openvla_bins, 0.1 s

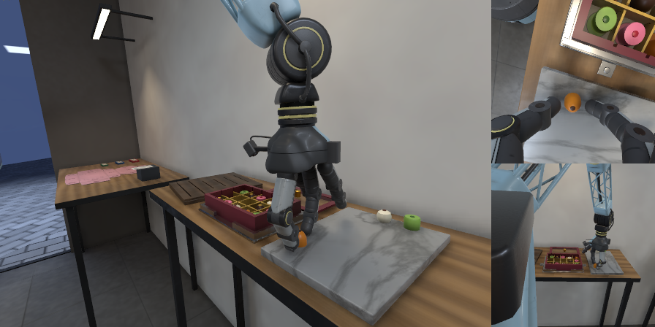R 92 112 413, 6 98 19, 62 -19 76, 33, tips 0 -29 176, 30 124 157, 0 27 178, -30 124 157. Camera 232, -6 -98 -18

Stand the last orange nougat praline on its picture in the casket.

128 129 128 128 128 128 42 128 129 128 128 128 128 128 126 128 128 128 128
